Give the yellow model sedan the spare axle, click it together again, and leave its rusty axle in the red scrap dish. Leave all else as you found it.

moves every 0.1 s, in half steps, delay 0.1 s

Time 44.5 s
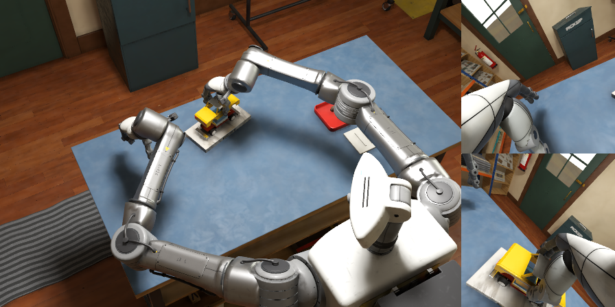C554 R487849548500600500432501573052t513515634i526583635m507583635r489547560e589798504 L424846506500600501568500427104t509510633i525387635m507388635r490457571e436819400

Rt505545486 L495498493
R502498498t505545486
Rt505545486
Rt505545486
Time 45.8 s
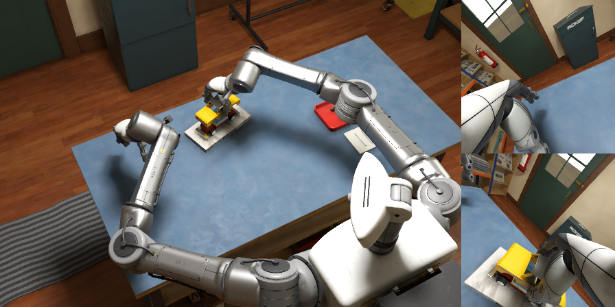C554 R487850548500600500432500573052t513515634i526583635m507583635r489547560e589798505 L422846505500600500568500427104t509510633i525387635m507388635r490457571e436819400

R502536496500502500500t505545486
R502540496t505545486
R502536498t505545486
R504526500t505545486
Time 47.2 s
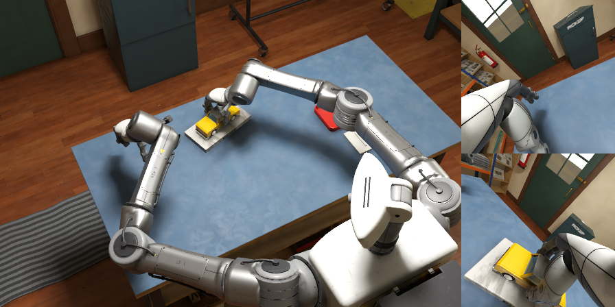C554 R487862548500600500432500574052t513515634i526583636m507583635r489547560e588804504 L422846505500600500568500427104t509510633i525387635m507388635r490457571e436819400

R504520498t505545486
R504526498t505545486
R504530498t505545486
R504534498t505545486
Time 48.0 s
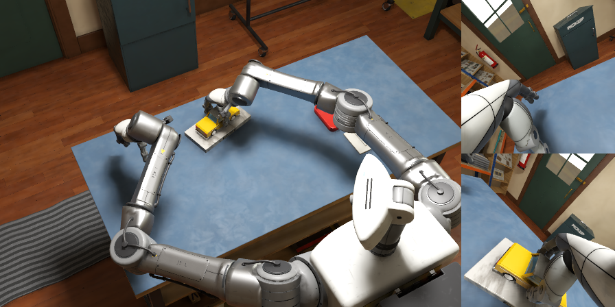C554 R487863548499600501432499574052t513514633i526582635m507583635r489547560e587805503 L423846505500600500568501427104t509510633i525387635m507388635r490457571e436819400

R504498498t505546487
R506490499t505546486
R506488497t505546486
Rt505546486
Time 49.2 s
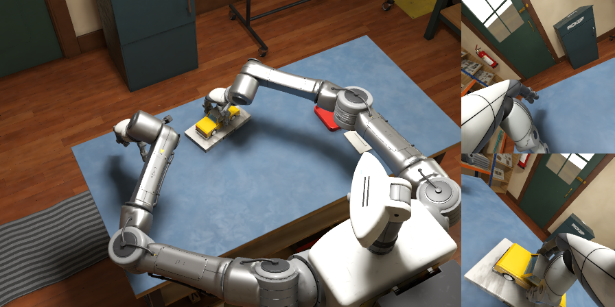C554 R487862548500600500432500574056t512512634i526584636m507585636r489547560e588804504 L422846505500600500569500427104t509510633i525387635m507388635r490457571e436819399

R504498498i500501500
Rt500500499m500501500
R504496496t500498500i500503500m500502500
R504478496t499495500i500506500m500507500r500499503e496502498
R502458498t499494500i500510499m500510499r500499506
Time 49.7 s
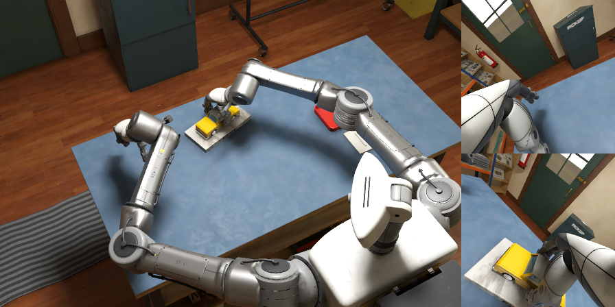C554 R487862548500600500432500574060t512511633i526587636m507587636r489547560e589804504 L422846505500600500568500427104t509510633i525387635m507388635r490457571e436819400

R504436498t499494500i500510500m500511500
R506422497t499494500i500510500m500510500r500499506
R519414494t499492500i500509500m500510500r500499505
R535418490t499491500i500510500m500510500r500498504
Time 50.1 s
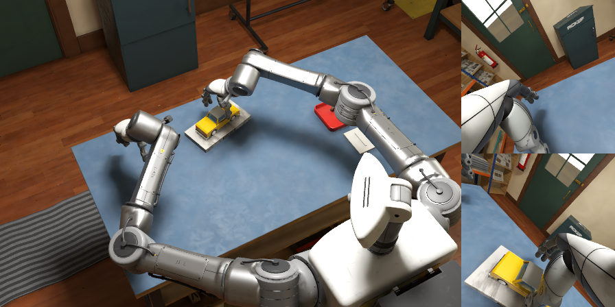C554 R488847548500600500432500574080t511503634i526599636m507600636r489545567e591796505 L422846505500600500568500427104t509510633i525387635m507388635r490457571e436819400

R558434486t498490500m500511500r500499503
R576454480t499491499i499506500m500508500
R585472478i499505499
R580486480
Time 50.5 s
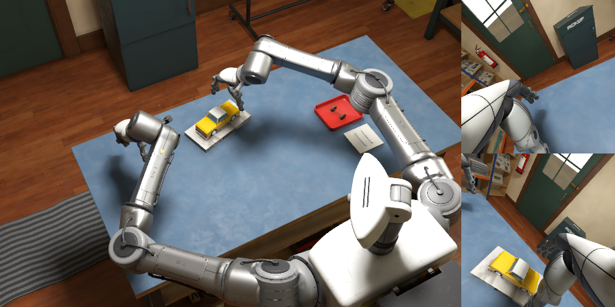C554 R500835544499600501432499574103t509492633i526609635m507612636r489544571e607790510 L422846505500600500568500427104t509510633i525387635m507388635r490457571e436819400

R564494482t500499500
R546496487
R525498492
R510500497
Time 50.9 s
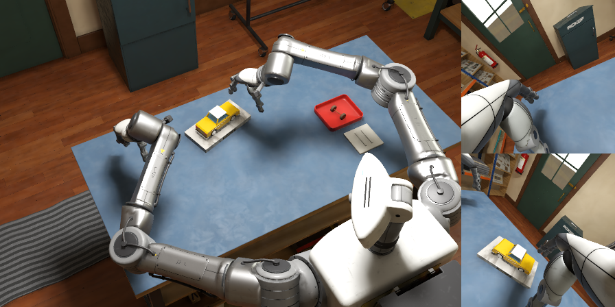C554 R513833541499600501432499574104t509490633i525612635m507613635r489544571e617789512 L422846505500600500569500427104t509510633i525387635m507388635r490457571e436819400

hold
hold
hold
hold
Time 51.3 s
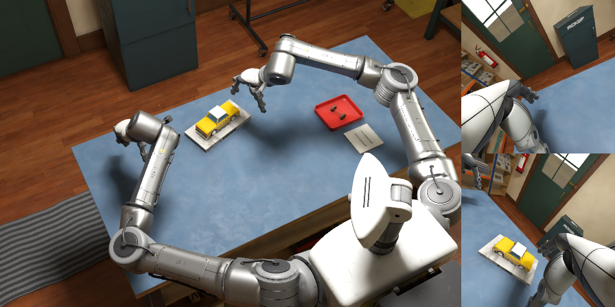C554 R513833541500600500432500574104t509490633i525612635m507613635r489544571e617789512 L422846505500600500568500427104t509510633i525387635m507388635r490457571e436819400

hold
hold
hold
hold
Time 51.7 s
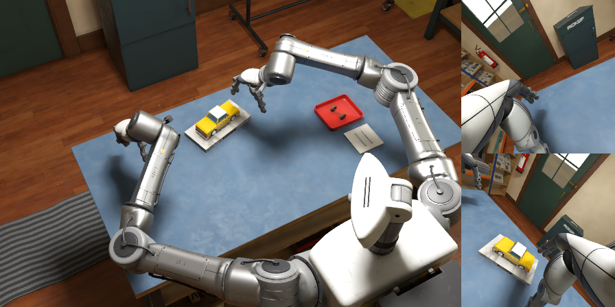C554 R513833541500600500432500574104t509490633i525612635m507613635r489544571e617789512 L422846505500600500568500427104t509510633i525387635m507388635r490457571e436819400

hold
hold
hold
hold
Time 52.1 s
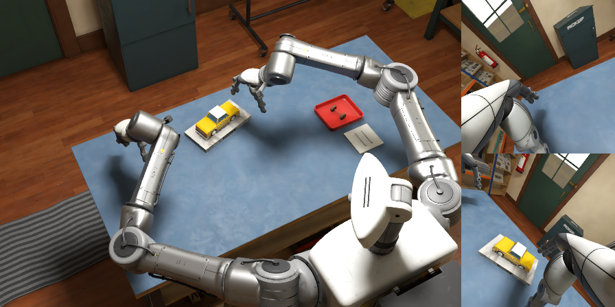C554 R513834541500600500432500574104t509490633i525612635m507613635r489544571e617789512 L422846505500600500568500427104t509510633i525387635m507388635r490457571e436819400

done
